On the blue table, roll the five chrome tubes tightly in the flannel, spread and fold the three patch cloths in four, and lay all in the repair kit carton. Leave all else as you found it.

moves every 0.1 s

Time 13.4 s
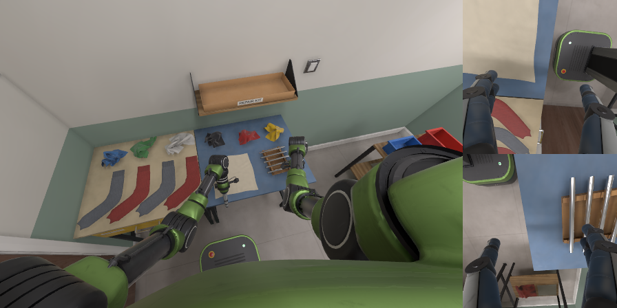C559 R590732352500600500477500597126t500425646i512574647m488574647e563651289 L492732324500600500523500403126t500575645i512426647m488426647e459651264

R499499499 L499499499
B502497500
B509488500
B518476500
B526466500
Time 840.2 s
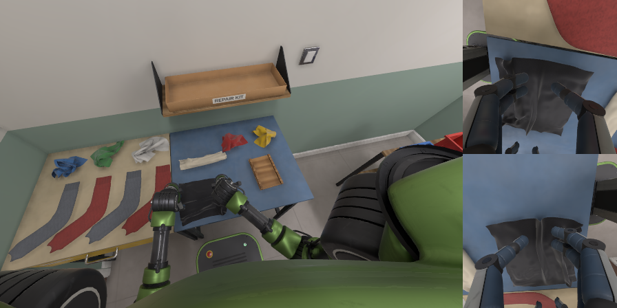C558 R484706319497600501516501401036t500473646i512527647m488525646e557657249 L433706310502600500472501596036t500527645i512474647m488474647e438654207

R501505499499500500500 L499505499
R501509499499500499500 L498509498
R501512499 L497512498500500501500
R501514500499499498500 L497515498499500501500
R501516500 L497517498
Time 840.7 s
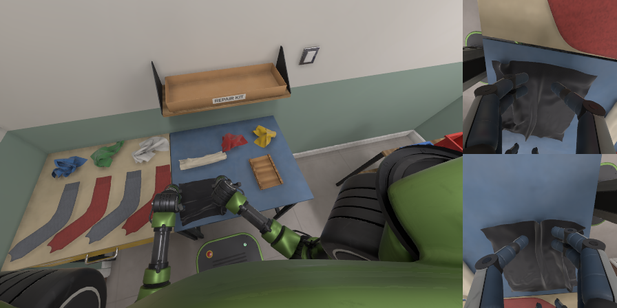C558 R485710319498600500517500401036t500473646i512527647m488525646e556657249 L432710309501600499472501596036t500527645i512474647m488474647e438654206

R501517500499499498500 L497517498499500501500
R501517499 L498518499
R500516499499500499500 L499517499
R500515499 L500515499
R500512500 L500512499
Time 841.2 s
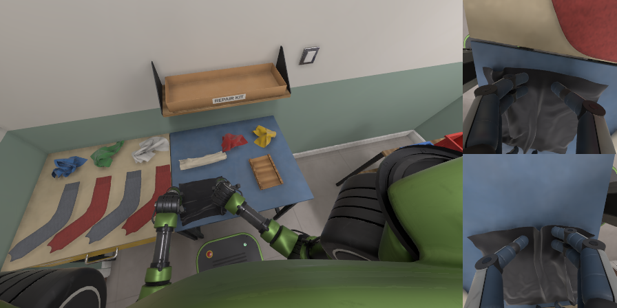C558 R485717319501600498517498402036t500473646i512527647m488525646e555657250 L431718309500600498472502596036t500527645i512474647m488474647e439654207

R501509500 L501509499
R500505500
hold
Rt500499500 L500501499
hold
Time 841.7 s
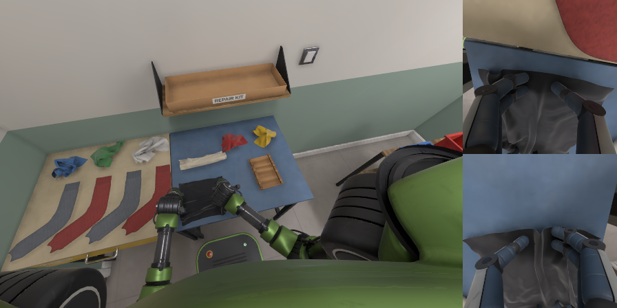C558 R485720320500600498517498402036t500473645i512527647m488525646e555657250 L431720309500600498472502596036t500527645i512474647m488474647e438654207

Lt500500501
Rt500504500i500495500m500496500 Lt500497500i500504500m500504500
R501502499t500505500m500495500 Lt500496500i500505500m500505500
Ri500495500 Lt500495500
Rt500505500i500495500m500495500 Li500505500m500505500
R501502498t500504500i500495500m500495500 Lt500496500i500505500m500505500
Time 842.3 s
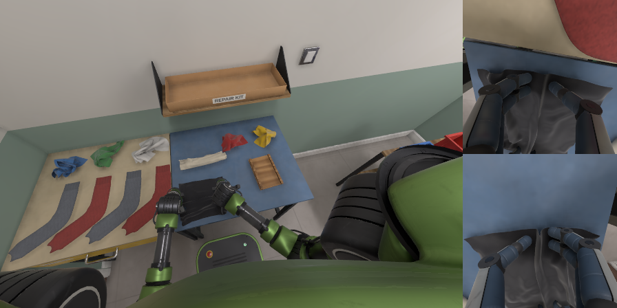C558 R485720320500600499517499402026t500478645i512521647m488521646e555657250 L431720309500600499472501596027t500523645i512479646m488479647e438654207

Rt500504500i500495500m500495500 Lt500495500i500505500m500505500
Rt500504500i500495500m500495500 Li500505500m500505500
Rt500504500i500495500m500495500 Lt500495500i500505500m500505500
Rt500504501i500495500m500495500 Lt500495500i500505500m500505500
Rt500503501i500495500m500495500 Lt500495500i500505500m500505500
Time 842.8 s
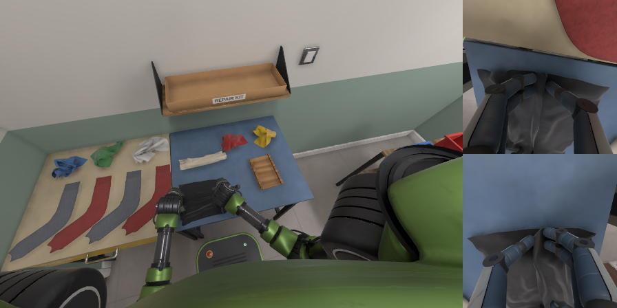C558 R485720319500600498517498402013t500484645i512514647m488513647e555657250 L431720309500600499472501596015t500518645i512486646m488486647e438654207

Rt500504501i500495500m500495500 Lt500495500i500505500m500505500
Rt500505500i500495500m500495500 Lt500495500i500505500m500505500
Rt500505500i500495500m500495500 Lt500495500i500505500m500505500
Rt500505500i500495500m500495500 Lt500495500i500505500m500505500
Rt500505500i500495500m500495500 Lt500495500i500505500m500505500
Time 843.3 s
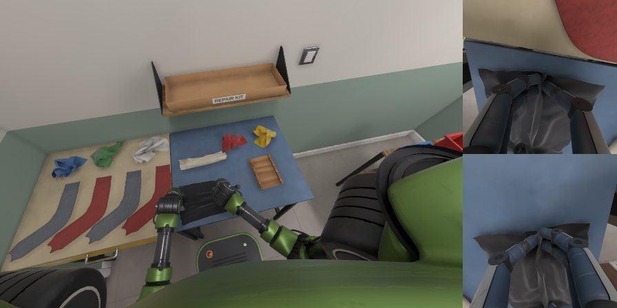C558 R485720319500600498517498402000t500490646i512507647m488507647e555657250 L431720309500600499472501596001t500511646i512493647m488493647e438654207

Rt500503500i500494500m500494500 Lt500495500i500505500m500505500
Rt500499500i500494500m500493500 Lt500494500i500505500m500506500
Rt500507497i500495497m500494497 Lt500498499i500502499m500502499
Rt500518491i500487493m500486493 Lt500487494i500511495m500511495
Rt500528484i500481489m500479488 Lt500476487i500519490m500519490
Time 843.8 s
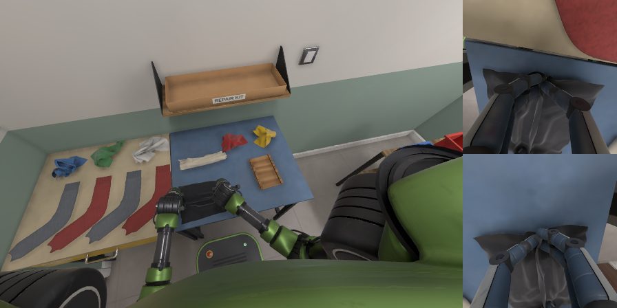C558 R485720320500600498517498402000t500492645i512503646m488505647e555657250 L431720309500600499472501596000t500509646i512495647m488495647e438654207

Rt500529482i500479488m500477487 Lt500470482i500525487m500524487
Rt500528483 Li500524487
hold
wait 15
R501499500 L500498500
R501494500 L500494500
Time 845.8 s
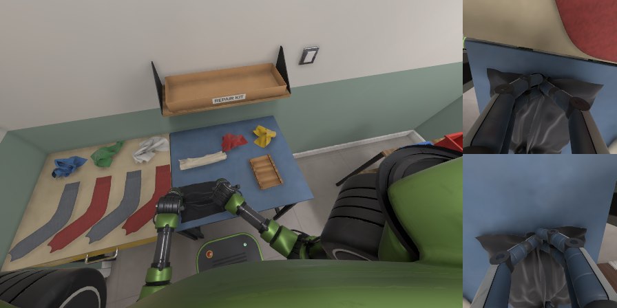C558 R485719319500600498518498402000t500493645i512502646m488504647e555657250 L431719309500600498472502596000t500509646i512496647m488496647e438654207

R500487500501500500500 L501487500
R500481499 L501480499
R499476499 L501475499501500500500
R500473498501500500500 L501473498
R499472498 L502472498
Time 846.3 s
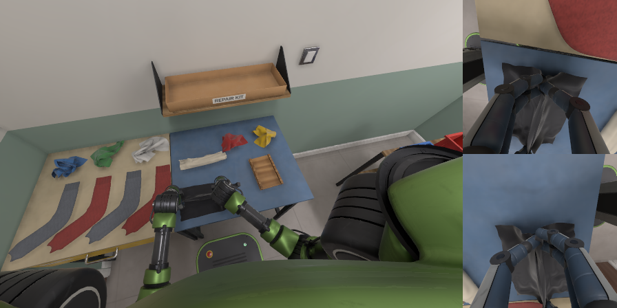C558 R484711319500600499518499402000t500493645i512502646m488504647e556657250 L431711309500600499472501596000t500508646i512496647m488496647e438654206

R500472498 L502472497
R500473497 L502473496
R500473496 L502473495
R500473495 L502473494
R501473494 L503473493
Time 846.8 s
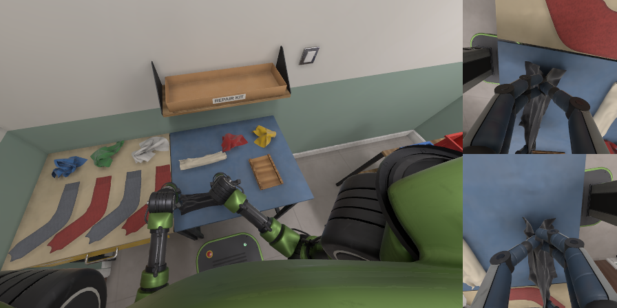C558 R484699318500600500517500402000t500493645i512502646m488504647e556657250 L432699307500600499472501596000t500508646i512496647m488496647e438654205

R501474494 L503474493
R501476494 L503476493
R501481495 L502481494
R501486496 L501486496
R501492498 L501492498
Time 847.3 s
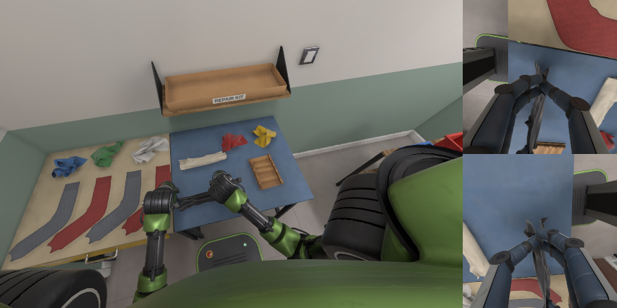C558 R485690316500600500518500402000t500493645i512502646m488504647e555657250 L433690305500600499472501596000t500508646i512496647m488496647e438653204

hold
R500499499
L500499499
hold
hold
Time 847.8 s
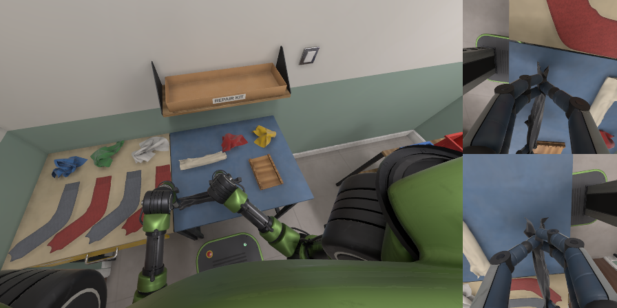C558 R485689316500600500518500402000t500493645i512502646m488504647e555657251 L433689304500600499472501596000t500508646i512496647m488496647e438653204

hold
hold
hold
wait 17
R500503501 L500503501
R500506504 L499507504501499501500
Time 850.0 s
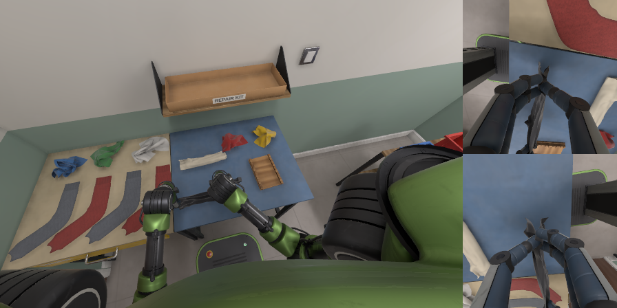C558 R485689316500600500518500402000t500493645i512502646m488504647e555657251 L433689305500600499472501596000t500508646i512496647m488496647e438653204

R499511508 L498511508501497501500
R498514512 L498514512500496500500
R496515516498500500500 L497515516498496499500
R495515520496500499500 L496515521496497499500
R495513524495500499500 L494513524494499499500
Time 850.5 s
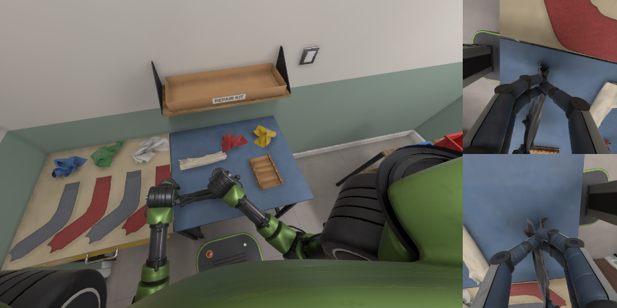C558 R483695322500600497518497402000t500493645i512502646m488504647e551658253 L432695310501600498467503595000t500508646i512496647m488496647e438655211

R495511525494500499500 L494511525494500499500
R495511525493500498500 L494511525493500499500
R494511524492500498500 L495511524492500498500
R494513524490500498500 L495513523490500498500
R495514524489500498500 L495514523489500497500
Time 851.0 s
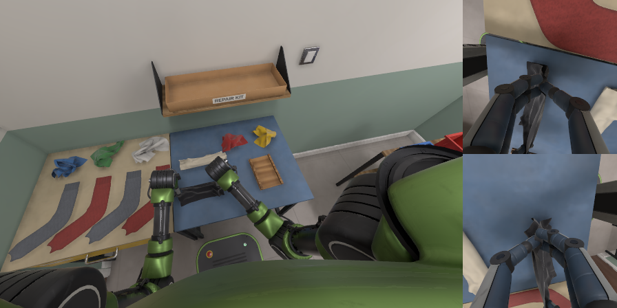C558 R481701332503599485517485403000t500493645i512502646m488504647e541658262 L430701321503599486468515593000t500508646i512496647m488496647e438658228

R495515523488500497500 L495515523488500497500
R495516522489500497500 L495516522488500497500
R495517521489500497500 L495517521488500498500
R496518520489500498500 L495517521489500498500
R496518520489500498500 L496518520489500498500
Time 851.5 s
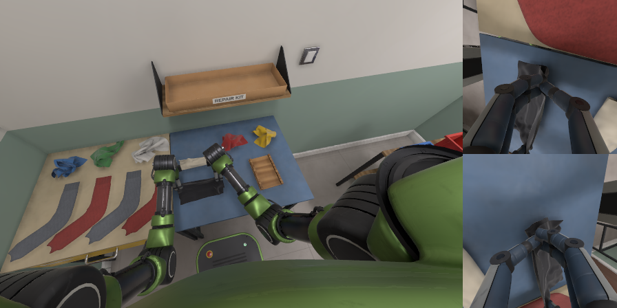C559 R481708341508594468517467407000t500493645i512502646m488504647e534655275 L430708329507594467468533589000t500508645i512496647m488496647e440656246

R496518519489500498500 L496518519489500497500
R496518518490500498500 L496518518490500498500
R497517516491500498500 L496517516491500498500
R497514513493500498500 L498514512493500499500
R499510509495500499500 L499510508495500499500
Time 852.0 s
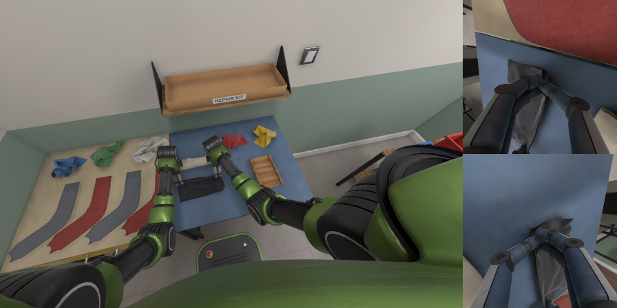C559 R480716348511588453516452414000t500493645i512502646m488504647e526649288 L428716336510588453469548582000t500508645i512495647m488496647e438652262

R500506504497500499500 L500505504
R500502501
L500500500500500500500
hold
hold
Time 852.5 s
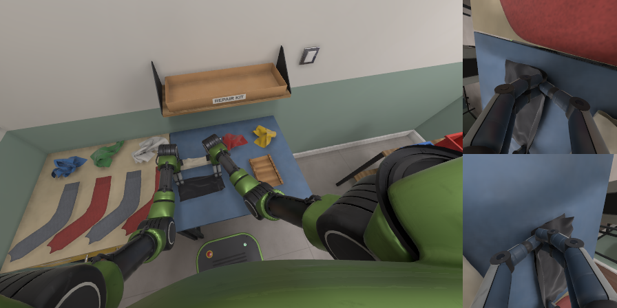C559 R480717350511586451515450415000t500493645i512502646m488504647e525648291 L428717338511586451469550581000t500508645i512495647m488496647e437651265

hold
hold
L501499499
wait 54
Rt500526484i500482489m500479488 Lt500473484i500522488m500521488
Rt500514491i500492494m500490493 Lt500484491i500511493m500510494
Rt500496499i500509500m500507499 Lt500503498i500494498m500493499
Rt500485501i500516501m500515500 Lt500513500i500484500m500483500
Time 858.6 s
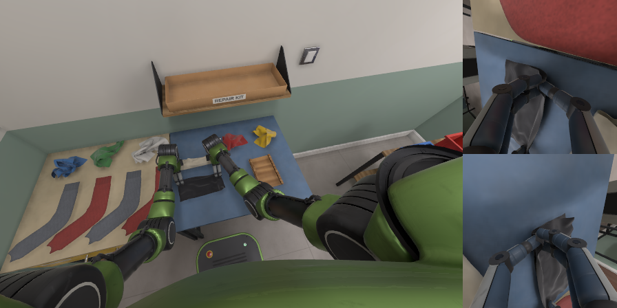C559 R480717350511586451515450415000t500492643i512505645m488506645e525648291 L428717338511586451469550581000t500508644i512493645m488494646e438651265

Rt500483502i500520502m500518501 Lt500516501i500483500m500482500
Rm500514501 Li500486501
Rt500495500i500507500m500506500 Lt500505500i500494500m500494500
Rt500497501i500501500m500501500 Li500499500
Rt500497501
Lt500502501m500501500
Rt500496501
hold
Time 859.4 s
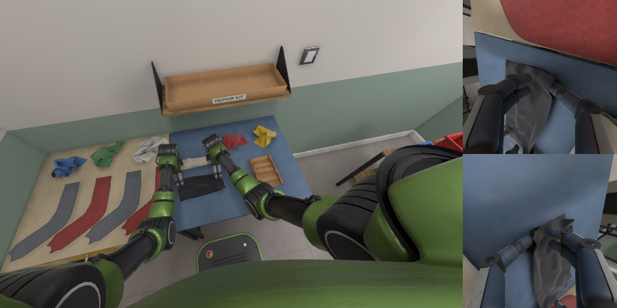C559 R479717350511586451515450415025t500480645i512521647m488521646e525648292 L428717338511587451469550581025t500521645i512479646m488479646e437651265

Rt500495501
R500500501 L500499502t500503501
R500499504 L499499504
R499498507t500495502 L498498507
R499496508 L498496508
R498493509 L498493509
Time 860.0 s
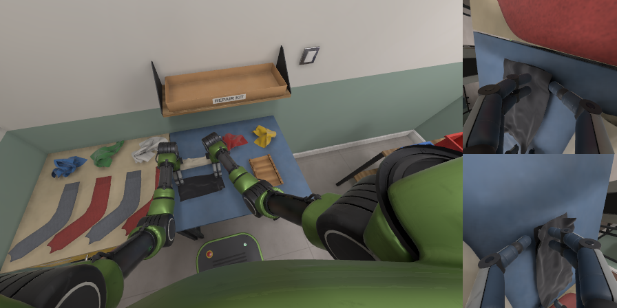C559 R479716352511586451515450415028t500476646i512521647m488521646e524647293 L428716341511586451469550581027t500523646i512479646m488479646e437650268

R498489509 L499489509t500500501
R498485508t500500499 L499485508t500499500
R499482507t500502499 L499482507
R499480506t500503499 L499480506t500499499
R500481505 L499481505
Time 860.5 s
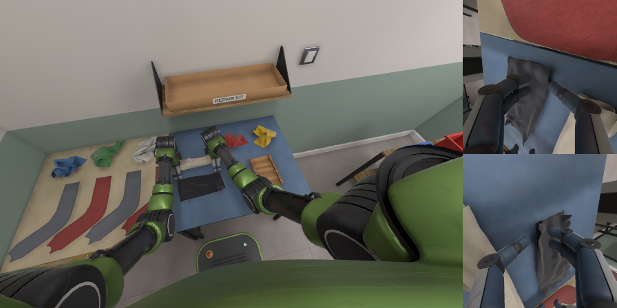C559 R478710356511586451515450415027t500477646i512521647m488521646e523645296 L427710344511587451469550581026t500523646i512479646m488479646e437649271

R500487503 L499486503
hold
hold
hold
R503498499501500501500t500499500i500502500m500502500 L502498499501497501500t500502500i500498500m500497500
R505496499503500501500t500495500i500505500m500505500 L504497498502494503500t500509500i500491500m500491500
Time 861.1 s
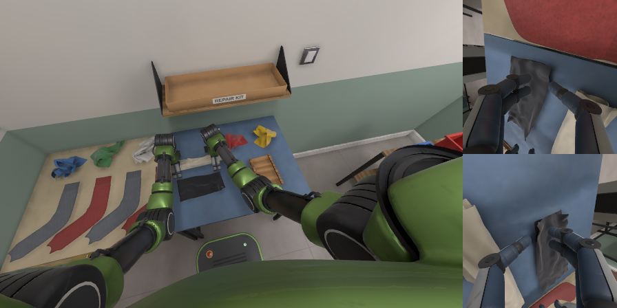C559 R478707356511587451516450415027t500477646i512521647m488521646e523645296 L427707345511587451469550581027t500523645i512479646m488479646e437648271

R508495500505501501500 L508495497504491505500
R511493500506501501500 L510493496505488506500
R513493500507501501500 L512492496506485508500
R515492500508501501500 L513492496506483509500
R515493500509501501500 L514493496506482509500
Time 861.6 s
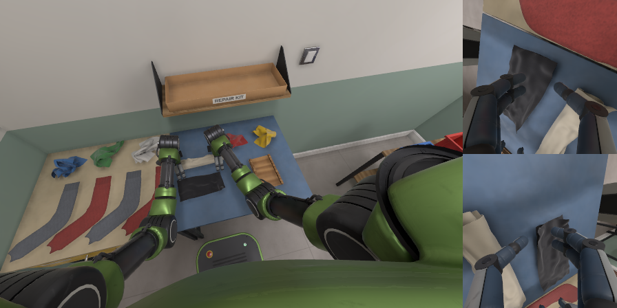C559 R482705357509590458515457411036t500473646i512526647m488526647e527648291 L430705344511590459452541578044t500531645i512470646m488471646e439651266

R515493500509501502500 L514494495506482509500
R515493500509501502500 L514496495507482509500
R516494499508501501500 L515497494507482509500
R515494499508501501500 L515497494506482509500
R514495499507501501500 L515498494506481508500
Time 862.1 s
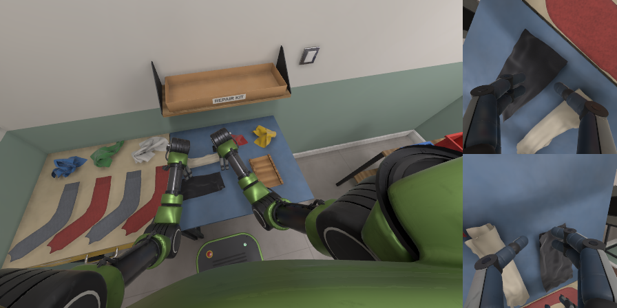C559 R489702357506596471514471405036t500473646i512526647m488526647e533652283 L437703342507596472426524562044t500531645i512470646m488470646e442653261

R513495499506501501500 L516500493505480506500
R513496498505501501500 L516502493505480505500
R512496498504502501500 L518503492505480504500
R513497498504502500500 L519504491505480503500
R512497498504502500500 L520505490505480503500
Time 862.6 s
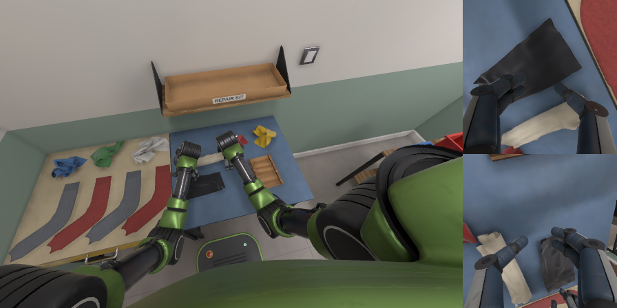C559 R495701357504598479513479403036t500473646i512526647m488526647e537654278 L444704340507598482409513538044t500531645i512470646m488470646e445654257

R513497497504501500500 L519505490505480503500
R512497496504501501500 L519506490505480504500
R512497497504502501500 L518507490504479504500
R512498496504502501500 L517508491504479503500
R511497497505502500500 L515508492505479503500
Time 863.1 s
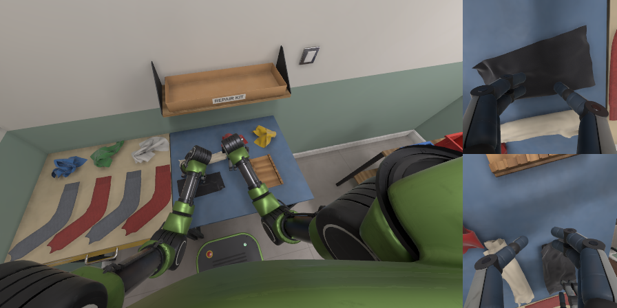C559 R500700357503599485510485402036t500473646i512526647m488526647e540656273 L452707336505599491401506509044t500531645i512470646m488470646e447654255

R511498496504501500500 L513508493505480503500
R510498496504501500500 L510509494504481503500
R511499494504501501500 L507512496504483503500
R511499493505501501500 L504516497503487502500
R511499493504501501500 L502520498502492501500
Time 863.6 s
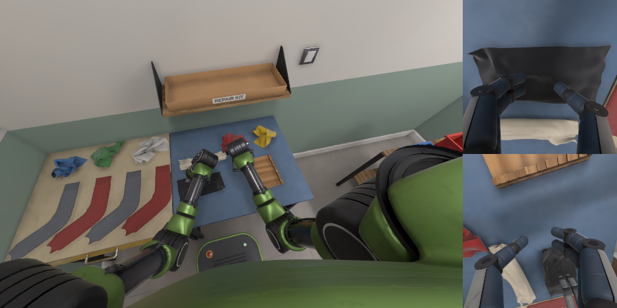C559 R504699355502600491509491401036t500473646i512526647m488526647e544657266 L456712334502600499402502482044t500531645i512470646m488470646e448654255

R509499494504501501500 L501519499
R505499495 L500513499
R502500497501500500500
L500502499500500500500
hold
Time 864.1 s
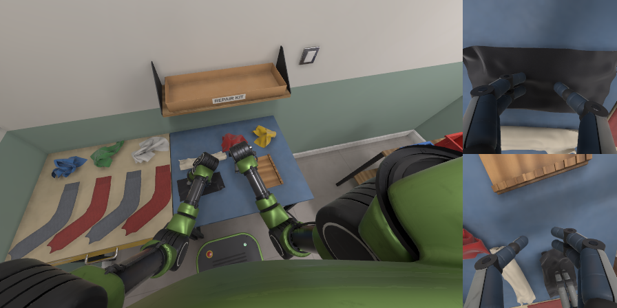C559 R507699354501600495508494400036t500473646i512526647m488526647e545657263 L456717334502600500402502478044t500531645i512470646m488470646e448654255

L500500499
hold
hold
L499502501
L498504502
L498505502
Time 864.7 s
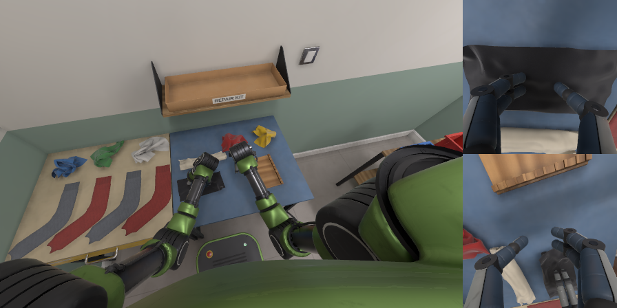C559 R507699354501600494508494400036t500473646i512526647m488526647e545657263 L456719335501600500402501478044t500531645i512470646m488470646e448654256

L499504501
hold
hold
hold
hold
Lt500495500i500505500m500504500
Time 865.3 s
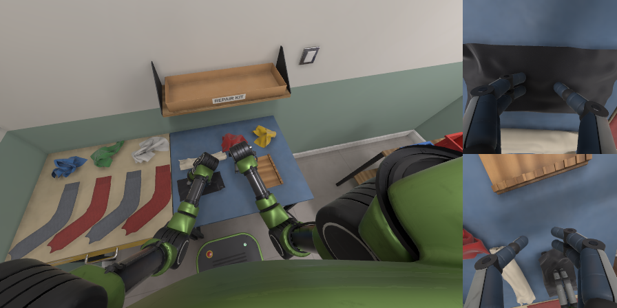C559 R507699354501600494508494400036t500473646i512526647m488526647e545657263 L456719335501600500402501478044t500531645i512470646m488470646e448654257

L500502500
Lm500504500
Lt500496500i500504500m500504500
Lt500496500i500504500m500504500
Lt500496500i500504500m500504500
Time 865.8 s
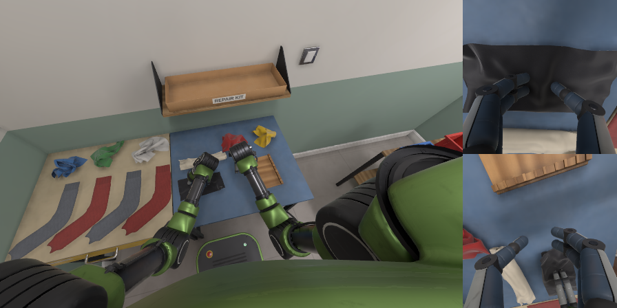C559 R507699354501600494508494400036t500473646i512526647m488526647e545657263 L456719335501600500402501478033t500526645i512476646m488476646e448654257

Lt500496500i500504500m500504500
Lt500496500i500504500m500504500
Lt500496500i500504500m500504500
Li500504500m500504500
Lt500496500i500504500m500504500
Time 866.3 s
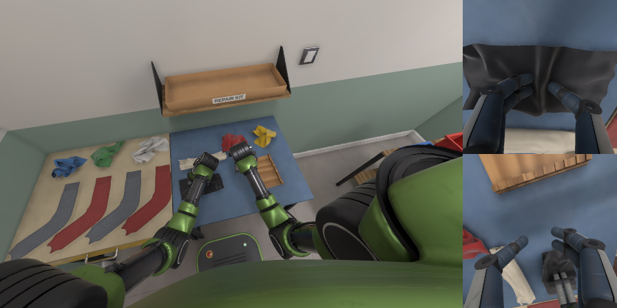C559 R507699354501600494508494400036t500473646i512526647m488526647e545657263 L456719335501600500402501478022t500521645i512482646m488482646e448654257

Li500504500m500504500
Li500504500m500504500
Lt500497501i500504501m500504501
Lt500497501i500504501m500504501
Lt500497501i500505500m500504500
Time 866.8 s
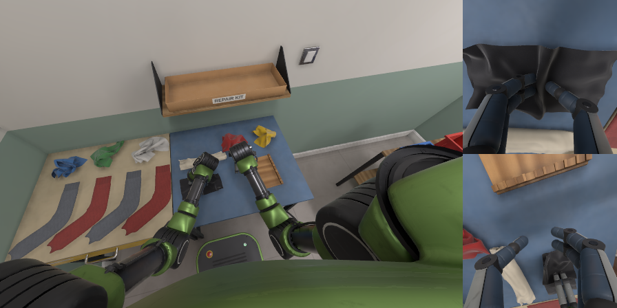C559 R507699354501600494508494400036t500473646i512526647m488526647e545657263 L456719335501600500402501478013t500517645i512487647m488487647e448654257

Lt500496501i500506500m500506500
Lt500495500i500506500m500506500
Lt500495500i500506500m500505500
Lt500499500i500506500m500506500
Li500507500m500506500
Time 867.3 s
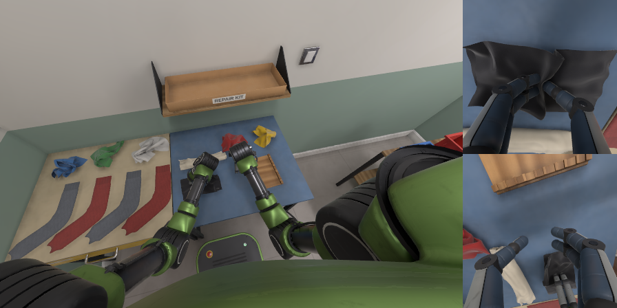C559 R507699354501600494508494400036t500473646i512526647m488526647e545657263 L456719336501600500402501478003t500514646i512493648m488494647e448654257

Li500507499m500506499
Lt500493497i500506497m500505497
Lt500482492i500512493m500513493
Lt500473486i500518489m500519489
R500499499 Lt500473485i500520489m500520489
